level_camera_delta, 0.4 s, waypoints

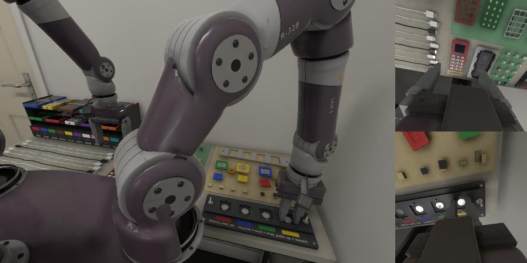R 245 411 347, -1 100 1, 97 1 -24, 23. L -268 294 531, 0 100 0, 98 0 -22, 94. Base. Camera 438, 0 44 90, 100 -1 0

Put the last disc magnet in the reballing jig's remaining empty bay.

R501491501500500500500 L500500500 B500500500
